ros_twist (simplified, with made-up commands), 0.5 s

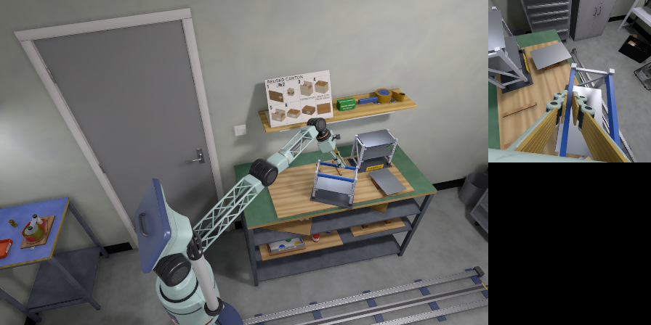R -1166 133 270, -25 48 -84, 88 47 0, 12. Base. Camera 208 817 1678, -47 -56 -68, -72 69 -8

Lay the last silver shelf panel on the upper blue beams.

twist: {linear: {x: 0.000, y: 0.000, z: 0.012}, angular: {x: 0.01, y: 0.02, z: 0.00}}
gripper: {position: 0.031}
cmd_vel: {linear: {x: 0.000, y: 0.000}, angular: {z: 0.000}}
